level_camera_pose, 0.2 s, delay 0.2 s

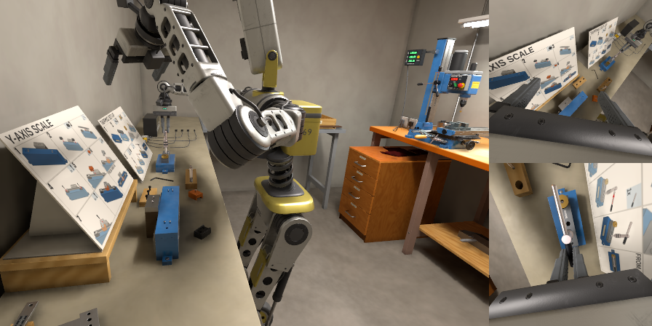R -380 309 1384, 3 99 -15, -98 0 -20, 11. L -258 28 686, -52 67 53, 66 -8 75, 110. Base. Camera 480, 2 32 95, 100 -5 0
R405577596503599485402500480011 L436507421448567553566492575110 B500500500

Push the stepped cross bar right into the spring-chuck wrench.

R405577595503599485402500480000
